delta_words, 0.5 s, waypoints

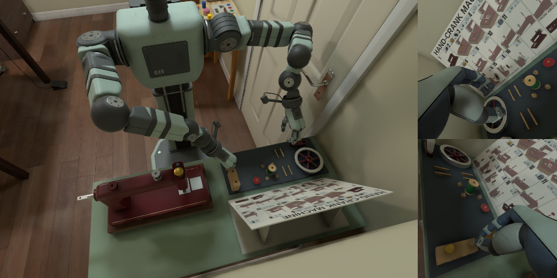R 83 772 377, 15 96 22, 80 1 -60, 0, tips 13 32 104, 14 46 106, 5 37 59, -9 34 52. L 290 659 434, 1 100 -1, -39 1 92, 34, tips 13 -16 105, 20 -63 106, 5 -62 105, -9 -34 55. Base. Camera 849, 0 85 53, 100 0 0

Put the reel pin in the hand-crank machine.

R up 16t501505498i501495498m500500499r500501499 L right 0 open 1t501500500i500500500m500500500r500500500 B500500500
